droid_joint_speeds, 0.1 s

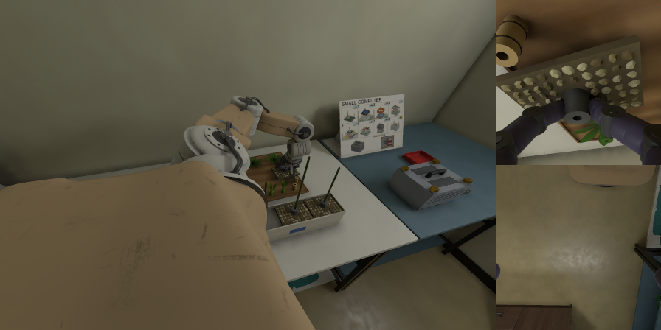R joints 126 22 -103 104 -84 32 80, 366 -181 307, 0 0 -100, 0 100 0, 126, tips 0 -74 146, 0 74 147. L joints 60 71 -77 78 -66 -36 79, 357 662 51, 12 49 -87, -97 23 0, 15, tips 0 15 146, 0 -16 146. Torso joints 517. Base. Head 77 40. Camera 39 85 615, 17 74 -65, 97 -23 0

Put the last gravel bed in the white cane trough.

[0.00, 0.00, 0.00, 0.00, 0.00, 0.00, 0.00, 0.00, 0.000, 0.000, 0.000, 0.000, 0.000, 0.000, 0.12, 0.08, 0.09, 0.11, -0.24, 0.00, 0.06, 1.00, 0.000, 0.000, 0.000, 0.000, 0.000, 0.000, 0.000, 0.000, 0.000, 0.00, 0.00, 0.00]
